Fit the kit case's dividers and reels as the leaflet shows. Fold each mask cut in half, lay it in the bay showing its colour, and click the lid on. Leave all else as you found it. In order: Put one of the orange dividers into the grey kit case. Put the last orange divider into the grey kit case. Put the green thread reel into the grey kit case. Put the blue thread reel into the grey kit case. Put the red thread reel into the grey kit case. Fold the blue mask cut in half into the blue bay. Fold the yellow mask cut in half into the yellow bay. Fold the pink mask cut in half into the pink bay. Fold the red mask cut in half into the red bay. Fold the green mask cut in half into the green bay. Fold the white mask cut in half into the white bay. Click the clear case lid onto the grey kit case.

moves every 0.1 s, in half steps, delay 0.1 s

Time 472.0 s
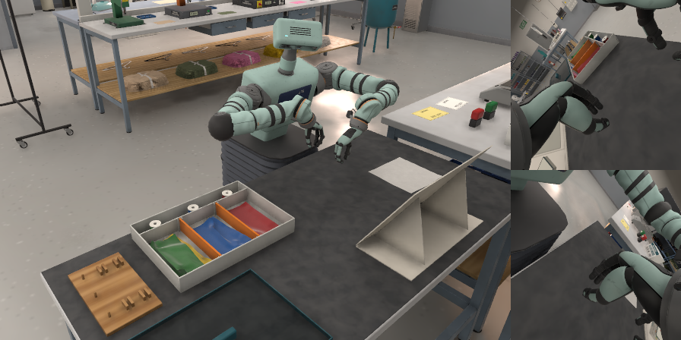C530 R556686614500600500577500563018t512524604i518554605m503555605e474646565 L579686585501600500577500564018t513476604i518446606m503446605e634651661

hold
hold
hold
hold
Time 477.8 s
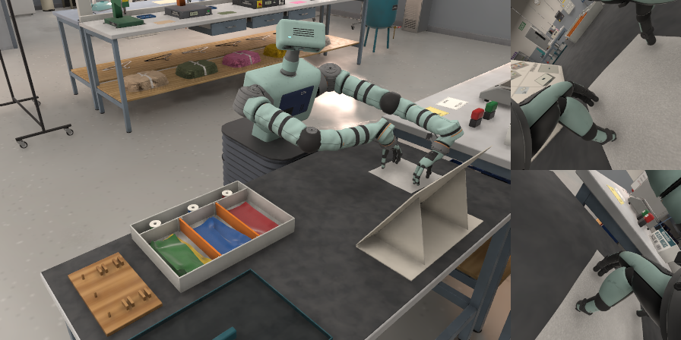C530 R634712625500600500580500560060t512503604i518576605m503576605e547667588 L657713595499600500580501560060t513497604i518425606m503425605e640664668

hold
R496500500 L496498504
R496502500 L496500504
R498502500 L494502504
R498502502 L494502504
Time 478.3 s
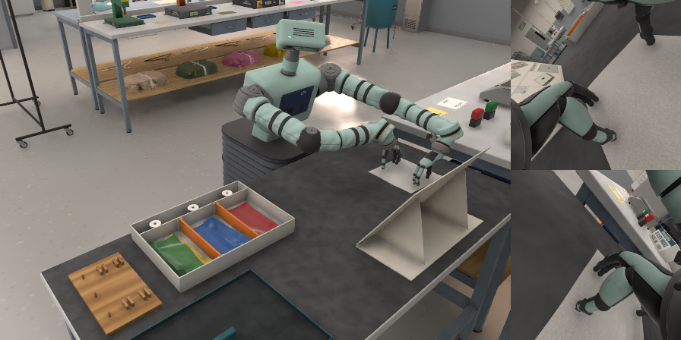C530 R634713625500600500580500560060t512503604i518576605m503576605e547668588 L657713595499600500580501560060t513497604i518425606m503425605e640664668

R496502502 L494504504
R496504500
R498504500
L496504502500500500500m501499501
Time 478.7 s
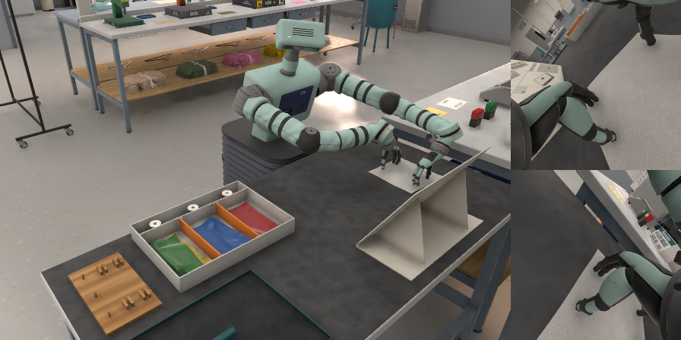C530 R634714625501600500580499560060t512503604i518576605m503576605e547668588 L657713595499600500580501560060t512498604i517425606m503425605e640665668

Rm501500501
Lt501499501
Rt501500501 Lt501498501m501498501
Rm502501501
Lt501494500i500505500m500506500
Lt501492500i500509500m500508500
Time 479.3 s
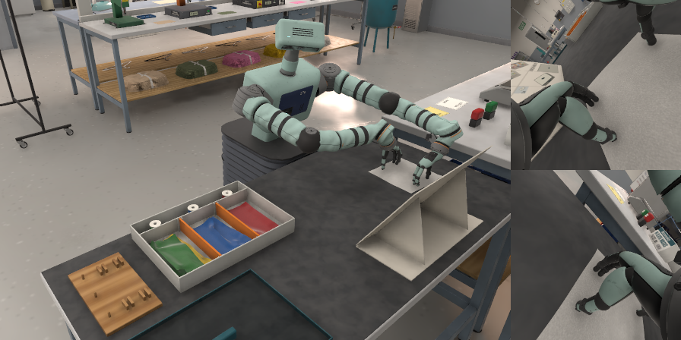C530 R634713625501600500580499560060t512503605i518576605m503575605e547668589 L657713595500600500580501560060t513497605i518425606m503425605e639664668

Rt501500500 L494504504
hold
hold
R496502502
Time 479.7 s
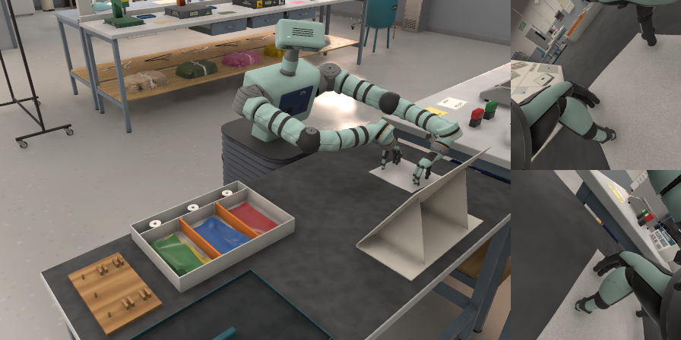C530 R634713625501600500580499560060t513503605i518576605m504576605e547668589 L657713595499600500580501560053t513495605i517431606m503429605e640665668

hold
hold
Rt500500499
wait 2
R498504502
hold
Rt501507500i500494500m500494500
Ri500491500m500491500
hold
